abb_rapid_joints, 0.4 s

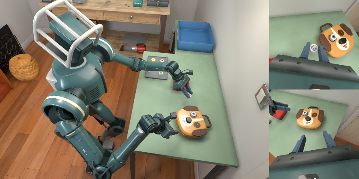R joints 43 27 -25 113 -129 88 5, 531 -109 988, 54 47 -70, 66 -75 0, 60. L joints 42 29 -27 94 -138 73 5, 625 185 918, 65 -30 -70, -42 -91 1, 28. Torso joints 351. Base. Camera 444 -597 1780, -14 65 -75, 98 21 0
T_ROB_R: MoveAbsJ [43.1,26.6,-25.4,113.0,-129.5,88.4,4.5], vmax, fine, tool0;
T_ROB_R: g_MoveTo 59.6;
T_ROB_L: MoveAbsJ [41.9,28.6,-27.2,94.0,-138.3,72.8,4.6], vmax, fine, tool0;
T_ROB_L: g_MoveTo 28.4;
Set_torso [351.2];
Set_base [0.0,0.0,0.0];

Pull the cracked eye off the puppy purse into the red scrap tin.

T_ROB_R: MoveAbsJ [43.1,27.4,-24.6,114.3,-128.2,89.6,5.0], vmax, fine, tool0;
T_ROB_L: MoveAbsJ [31.5,39.3,-19.7,101.4,-139.6,71.5,12.2], vmax, fine, tool0;
T_ROB_L: g_MoveTo 0.0;
Set_base [-0.2,0.1,0.0];
